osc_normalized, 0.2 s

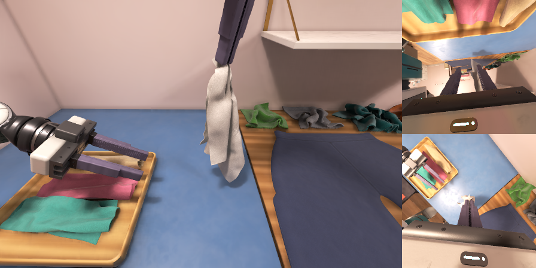R 484 14 345, 19 20 -96, 73 -68 0, 3. L 400 187 130, 18 -86 -47, 98 20 0, 49. Base. Head 8 36. Camera 157 12 407, 80 11 -59, 14 -99 0

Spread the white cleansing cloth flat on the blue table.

[0.000, 0.000, 0.000, 0.000, 0.000, 0.000, 0.95, -0.003, -0.032, 0.006, -0.014, -0.002, 0.028, 0.24, 0.000, 0.000, 0.000, 0.000, 0.000]
